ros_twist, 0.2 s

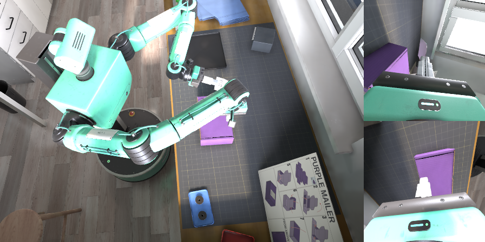R 681 46 201, -1 0 -100, -93 -37 1, 0. L 570 228 165, 96 12 -26, 25 5 97, 0. Base. Camera 700 -398 1101, -21 37 -90, 94 33 -8

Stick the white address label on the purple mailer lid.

right_twist: {linear: {x: 0.000, y: 0.000, z: 0.000}, angular: {x: 0.00, y: 0.00, z: 0.00}}
right_gripper: {position: 0.000}
left_twist: {linear: {x: 0.013, y: -0.252, z: -0.018}, angular: {x: 0.01, y: -0.03, z: 0.30}}
left_gripper: {position: 0.000}
cmd_vel: {linear: {x: 0.000, y: 0.000}, angular: {z: 0.00}}
